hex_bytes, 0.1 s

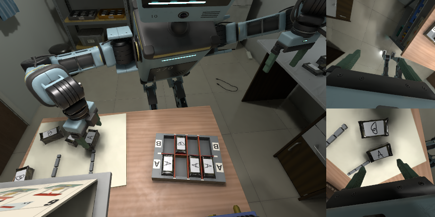R -266 512 320, 1 100 0, 19 0 98, 89. L 431 347 507, 0 100 0, -96 0 -29, 110. Base. Camera 595, 0 76 65, 100 0 0

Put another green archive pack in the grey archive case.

85D8198258017FD7AB314800800800800800800000800800800
